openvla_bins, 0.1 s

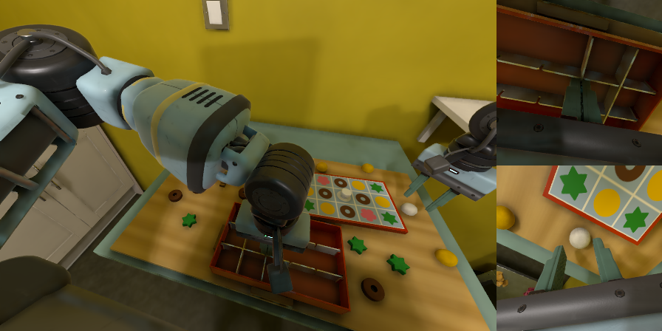R 408 79 417, 0 72 69, -49 -60 63, 37. L 39 168 357, 0 72 69, -97 -18 19, 1. Base. Head 15 44. Camera 409, 0 -72 -69

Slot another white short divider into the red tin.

128 128 128 128 128 128 85 128 127 127 128 128 128 25 128 128 128 128 128
